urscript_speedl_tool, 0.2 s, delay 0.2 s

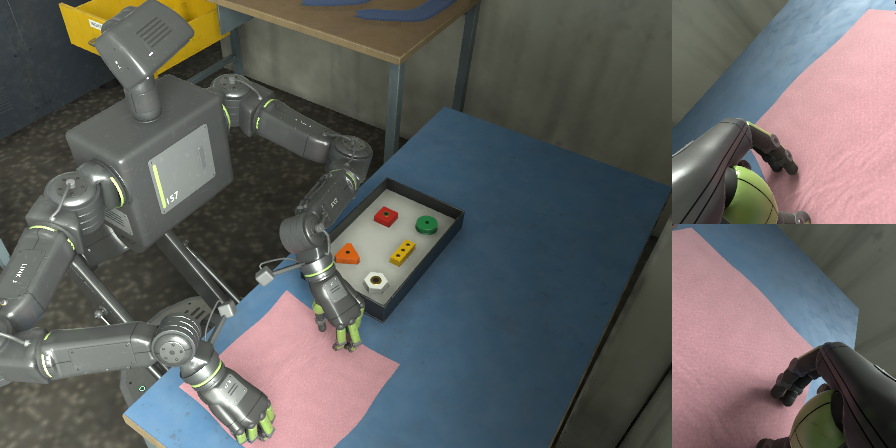R -147 969 518, 0 100 0, 88 0 -47, 38, tips 15 8 125, 24 61 125, 7 61 125, -10 40 66, -21 39 60. L -6 968 698, 0 100 0, -66 0 75, 42, tips 15 -11 125, 24 -61 125, 7 -74 125, -10 -40 66, -21 -39 60. Base. Camera 983, 0 69 72, 100 0 0

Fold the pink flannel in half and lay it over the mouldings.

speedl(in_tool([0.000, 0.018, 0.000, 0.00, 0.00, 0.00]), a=5) # right
rq_move(179) # right
set_thumb([0.001, -0.006, 0.002]) # right
set_index([-0.001, -0.021, -0.002]) # right
set_middle([0.000, -0.017, -0.002]) # right
set_ring([0.000, 0.000, 0.000]) # right
set_little([0.000, 0.000, 0.000]) # right
speedl(in_tool([-0.003, -0.021, 0.000, 0.00, 0.00, 0.00]), a=5) # left
rq_move(187) # left
set_thumb([-0.002, 0.012, -0.002]) # left
set_index([0.000, 0.016, 0.002]) # left
set_middle([0.000, 0.000, 0.000]) # left
set_ring([0.000, 0.000, 0.000]) # left
set_little([0.000, 0.000, 0.000]) # left
set_base([0.000, 0.000, 0.00])
